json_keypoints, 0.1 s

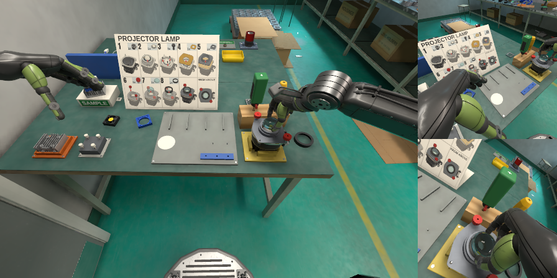R 515 -213 131, -1 15 -99, 100 0 -1, 31, tips 15 14 124, 15 75 125, 6 45 65, -10 42 58, -22 41 52. L 440 293 287, -21 -54 -82, -93 36 1, 96, tips 15 12 123, 21 -106 124, 4 -106 125, -13 -107 122, -28 -104 102. Base. Head -1 51. Camera 98 0 553, 63 -1 -78, -2 -100 0
{"right": {"points": [516.3, -230.4, 249.5, 489.7, -212.8, 131.0, 540.3, -213.1, 130.4], "thumb": [14.6, 14.2, 124.1], "index": [14.7, 75.1, 125.4], "middle": [6.1, 44.7, 64.5], "ring": [-10.4, 41.9, 57.7], "little": [-21.8, 41.4, 52.0]}, "left": {"points": [465.8, 356.8, 385.5, 386.0, 313.5, 287.9, 494.2, 271.6, 287.0], "thumb": [15.0, 12.0, 123.1], "index": [21.1, -105.7, 124.2], "middle": [4.0, -106.2, 125.3], "ring": [-12.6, -106.9, 121.5], "little": [-28.1, -104.4, 102.2]}, "base": [0.0, 0.0, 0.000], "head": [-0.015, 0.887]}

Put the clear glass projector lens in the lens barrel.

{"right": {"points": [510.1, -229.1, 248.4, 495.6, -211.7, 129.2, 531.0, -211.9, 130.2], "thumb": [14.9, 21.7, 123.3], "index": [15.4, 68.1, 124.5], "middle": [6.1, 44.5, 65.0], "ring": [-10.1, 41.7, 57.9], "little": [-21.4, 41.1, 52.2]}, "left": {"points": [466.0, 356.6, 385.5, 386.2, 313.3, 287.9, 494.3, 271.4, 287.0]}, "base": [0.1, 0.1, 0.000]}
